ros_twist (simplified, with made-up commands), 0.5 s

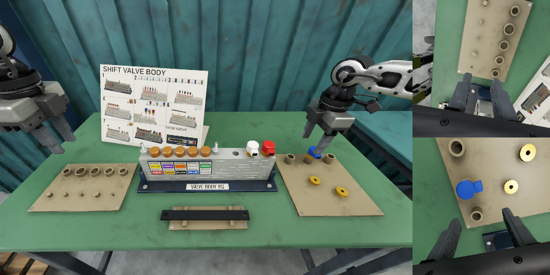R 443 -381 118, -1 1 -100, -99 13 1, 63. L 436 275 201, 1 0 -100, 99 -12 1, 30. Base. Head -8 40. Camera 124 -12 442, 76 -10 -64, -13 -99 0

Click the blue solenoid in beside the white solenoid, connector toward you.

right_twist: {linear: {x: 0.007, y: -0.072, z: -0.025}, angular: {x: 0.00, y: 0.00, z: 0.00}}
right_gripper: {position: 0.063}
left_twist: {linear: {x: 0.000, y: 0.000, z: 0.000}, angular: {x: 0.00, y: 0.00, z: 0.00}}
left_gripper: {position: 0.030}
cmd_vel: {linear: {x: 0.000, y: 0.000}, angular: {z: 0.000}}
head: {pan: 0.00, tilt: 0.00}
